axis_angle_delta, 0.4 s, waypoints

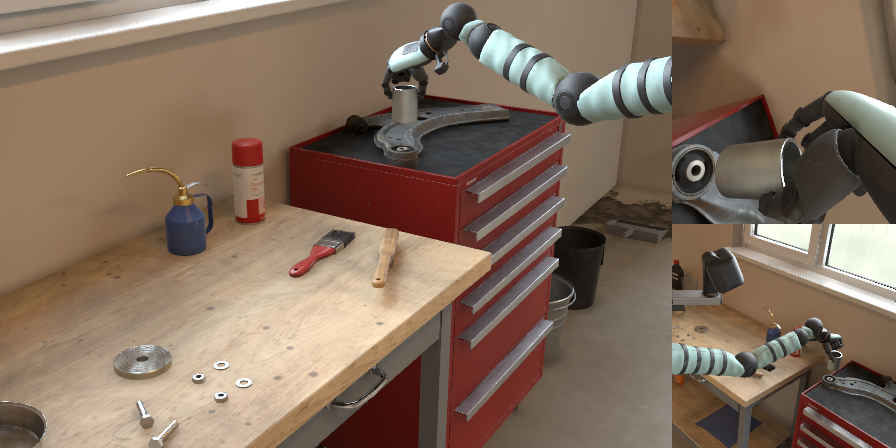R 789 219 232, 44 -27 -86, 63 77 8, 33, tips 15 14 124, 23 78 125, 5 45 62, -12 43 55, -28 40 51. Base. Camera -929 1133 677, 85 -37 -37, -40 -92 -1

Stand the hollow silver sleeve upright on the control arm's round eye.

position: 0.1 0.2 -2.4; rotation: 0.07 -0.24 0.97 0.2; gripper: 1.7; thumb: 0.6 4.0 -1.2; index: -0.3 -4.0 -1.4; middle: 0.0 0.0 0.0; ring: 0.0 0.0 0.0; little: 0.0 -0.1 0.1
base: 0.0 0.0 0.0
